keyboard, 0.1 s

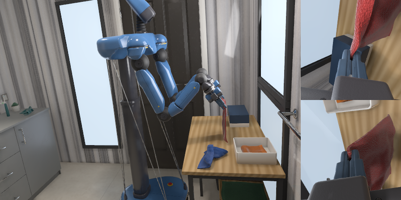R 408 458 1428, 57 81 -13, -79 59 18, 5. L 460 459 1650, 57 81 -13, -79 58 19, 4. Base. Camera 712, -3 25 97, 99 11 0

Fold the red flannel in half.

R> a5 f7 s1 j1 L> a4 f7 s1 j1 x1
